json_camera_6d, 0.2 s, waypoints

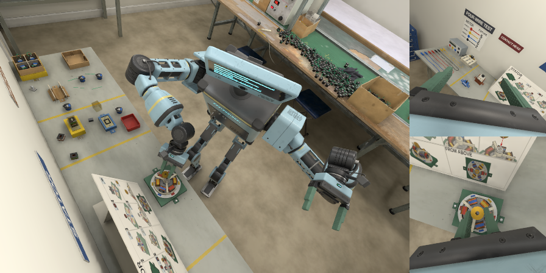R -163 154 920, -39 81 43, -89 -46 6, 28. L 355 243 662, -50 81 -31, -82 -55 -12, 110. Base. Camera 968, 23 -56 -79
{"right": {"position": [-0.163, 0.154, 0.920], "rotation": [-0.243, 0.360, -0.901, -0.887, -0.459, 0.056], "gripper": 0.028}, "left": {"position": [0.355, 0.243, 0.662], "rotation": [0.272, -0.194, -0.943, -0.825, -0.552, -0.124], "gripper": 0.110}, "base": [0.000, 0.000, 0.000]}

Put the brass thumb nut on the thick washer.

{"right": {"position": [-0.156, 0.159, 0.922], "rotation": [-0.232, 0.360, -0.903, -0.892, -0.448, 0.050], "gripper": 0.000}, "left": {"position": [0.355, 0.243, 0.662], "rotation": [0.272, -0.195, -0.942, -0.825, -0.552, -0.124], "gripper": 0.110}, "base": [0.000, 0.000, 0.000]}
